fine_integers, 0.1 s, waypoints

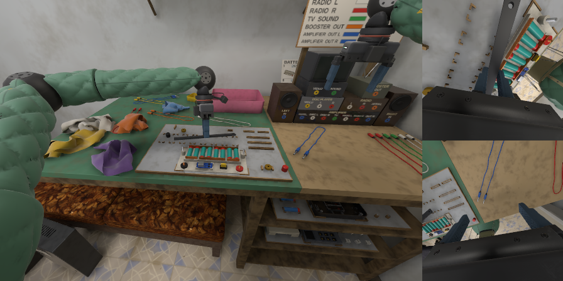R 728 -306 1087, 0 0 -100, 0 -100 0, 110. L 664 148 891, -30 -9 -95, -87 -38 31, 21. Base. Camera 149 18 1231, 80 17 -57, 21 -98 0
72769,-30588,108670,31407,1,-37,11000,66400,14814,89076,24008,-15880,-2971,2103,0,0,0

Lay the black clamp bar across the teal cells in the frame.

72741,-30560,108709,31406,1,-13,11000,65083,13953,90967,24010,-16841,-2425,0,7,-5,-5
